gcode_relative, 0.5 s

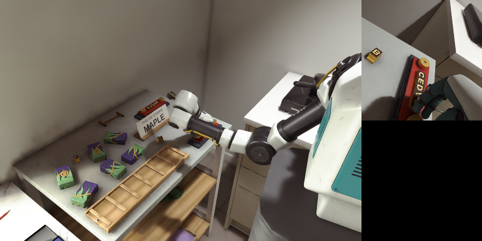R 462 -354 913, 2 2 -100, -39 -92 -2, 25, tips 15 26 124, 24 66 125, 6 66 125, -10 43 56, -22 42 51. Base. Camera 144 562 1654, 33 -75 -58, -90 -43 4

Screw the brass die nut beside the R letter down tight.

G91 G1 X0.0 Y-0.1 Z0.6 A-0.1 B-0.1 C62.0 S29.3
M100 (index) -1.0 1.2 -0.1
M100 (middle) 0.0 1.1 -0.1
M100 (ring) 0.2 -2.1 6.1
M100 (little) -0.1 -1.7 6.1
